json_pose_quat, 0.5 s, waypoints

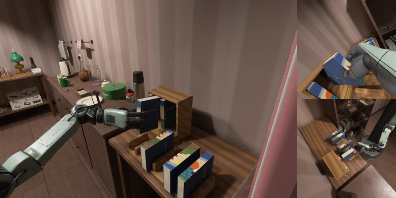R 615 -232 166, 86 -44 -26, -43 -90 6, 27, tips 20 34 149, 26 81 150, 4 80 149, -16 79 146. Camera 52 -573 525, 81 42 -40, 44 -90 -6
{"arm": {"position": [0.615, -0.232, 0.166], "rotation": [0.161, 0.778, -0.158, 0.587], "gripper": 0.027, "thumb": [0.020, 0.034, 0.149], "index": [0.026, 0.081, 0.150], "middle": [0.004, 0.080, 0.149], "ring": [-0.016, 0.079, 0.146]}}

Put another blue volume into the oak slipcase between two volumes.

{"arm": {"position": [0.633, -0.217, 0.137], "rotation": [0.151, 0.741, -0.147, 0.638], "gripper": 0.013, "thumb": [0.020, 0.072, 0.133], "index": [0.026, 0.057, 0.142], "middle": [0.006, 0.069, 0.146], "ring": [-0.016, 0.073, 0.144]}}
